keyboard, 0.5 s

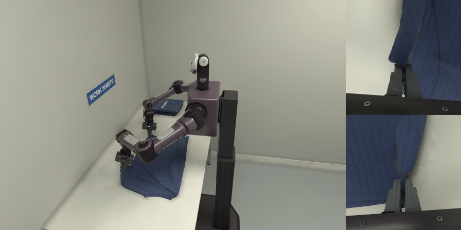R -233 1075 1679, -5 100 2, -99 -5 14, 5. L -372 1042 1234, -27 96 2, 96 27 -3, 4. Base. Camera 1909, -2 47 88, 100 4 0

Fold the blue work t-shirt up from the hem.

R> d14 r15 s3 i1 j2 x1 L> d35 r36 s6 i1 j9
